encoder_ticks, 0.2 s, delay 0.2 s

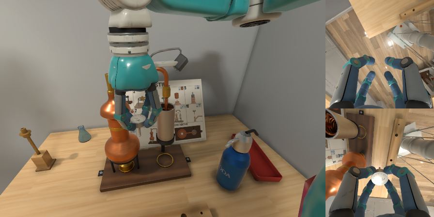R joints 66 50 -67 123 79 -92 -28, 353 -168 314, 0 -1 -100, -38 93 -1, 28, tips 0 -20 123, 20 0 123, 0 21 123, -21 0 123. L joints 80 60 -49 112 -78 108 -29, 403 226 500, 1 0 -100, -17 -99 -1, 32, tips 0 23 123, 22 0 123, 0 -23 123, -23 0 123. Torso joints 613. Base. Head -40 30. Camera 145 -58 472, 66 -56 -50, -64 -77 0
2800,2619,1281,3450,2949,1007,1732,28,0,-20,123,20,0,123,0,21,123,-21,0,123,2954,2731,1487,3319,1156,3275,1718,32,0,23,123,22,0,123,0,-23,123,-23,0,123,613,0,0,2048,1592,2390

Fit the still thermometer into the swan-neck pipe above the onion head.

2903,2602,1341,3306,3057,946,1634,13,0,-12,120,5,0,117,0,8,117,-8,0,117,2954,2731,1487,3319,1156,3275,1717,32,0,23,123,23,0,123,0,-23,123,-23,0,123,613,0,0,2048,1593,2390
